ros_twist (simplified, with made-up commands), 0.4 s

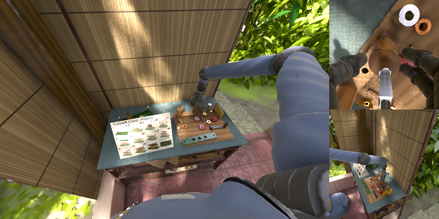R 813 -492 110, 0 0 -100, -85 -53 0, 56, tips 0 -40 177, 15 39 178, -15 38 178. Base. Head -13 46. Camera 137 -26 867, 68 -15 -72, -22 -98 0

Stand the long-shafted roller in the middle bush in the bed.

twist: {linear: {x: 0.001, y: 0.000, z: -0.002}, angular: {x: 0.00, y: 0.00, z: 0.00}}
gripper: {position: 0.039}
thumb: {thumb_x: 0.000, thumb_y: 0.022, thumb_z: 0.000}
index: {index_x: 0.000, index_y: -0.021, index_z: 0.000}
middle: {middle_x: 0.000, middle_y: -0.023, middle_z: 0.000}
cmd_vel: {linear: {x: 0.000, y: 0.000}, angular: {z: 0.000}}
head: {pan: 0.00, tilt: 0.00}
